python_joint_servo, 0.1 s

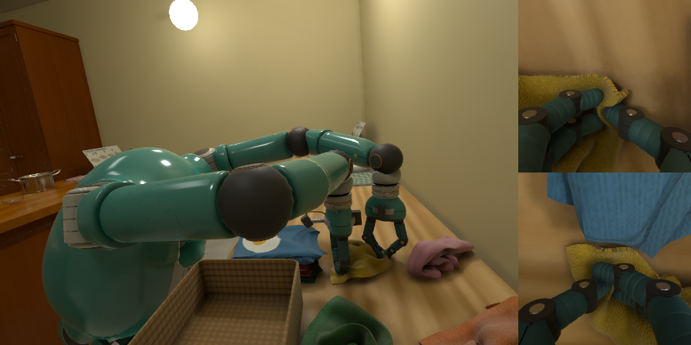R joints 122 45 -81 95 96 -85 -19, 515 -22 805, 1 1 -100, -10 100 1, 0, tips 0 -3 144, 12 -3 145, -12 14 146. L joints 127 39 -93 64 -73 83 28, 616 63 798, -5 1 -100, 93 -37 -5, 0, tips 0 8 145, 12 -8 145, -12 -8 144. Torso joints 323. Base. Camera 506 -626 1156, -25 95 -18, 96 23 -12
right.servo_j([2.128, 0.789, -1.406, 1.652, 1.670, -1.484, -0.340])
right.gripper.move(0.000)
right.move_thumb(0.000, -0.003, 0.144)
right.move_index(0.012, -0.003, 0.145)
right.move_middle(-0.012, 0.014, 0.146)
left.servo_j([2.216, 0.687, -1.628, 1.118, -1.267, 1.447, 0.485])
left.gripper.move(0.000)
left.move_thumb(0.000, 0.008, 0.145)
left.move_index(0.012, -0.008, 0.145)
left.move_middle(-0.012, -0.008, 0.144)
torso.move(0.323)
base.move(0.000, 0.000, 0.000)

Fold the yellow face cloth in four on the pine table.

right.servo_j([2.138, 0.788, -1.402, 1.646, 1.681, -1.501, -0.341])
right.move_thumb(0.000, 0.025, 0.124)
right.move_index(0.012, -0.023, 0.132)
right.move_middle(-0.012, -0.011, 0.134)
left.servo_j([2.226, 0.691, -1.624, 1.119, -1.263, 1.459, 0.486])
left.move_thumb(0.000, -0.021, 0.126)
left.move_index(0.012, 0.014, 0.134)
left.move_middle(-0.012, 0.011, 0.135)
